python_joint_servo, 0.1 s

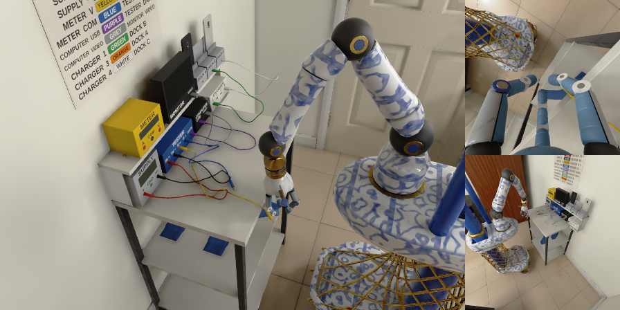R joints -10 31 20 122 -10 37 36, 365 174 837, -15 1 -99, 99 0 -15, 23, tips 0 -20 147, 17 10 147, -16 10 147. Torso joints 515. Base. Camera 180 912 1749, 31 -67 -67, -92 -38 -4
arm.servo_j([-0.166, 0.535, 0.352, 2.130, -0.172, 0.643, 0.625])
arm.gripper.move(0.023)
arm.move_thumb(0.000, -0.020, 0.147)
arm.move_index(0.017, 0.010, 0.147)
arm.move_middle(-0.016, 0.010, 0.147)
torso.move(0.515)
base.move(0.000, 0.000, 0.000)

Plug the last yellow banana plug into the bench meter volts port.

arm.servo_j([-0.204, 0.497, 0.319, 2.155, -0.214, 0.578, 0.670])
arm.gripper.move(0.025)
arm.move_index(0.018, 0.011, 0.147)
arm.move_middle(-0.018, 0.010, 0.147)
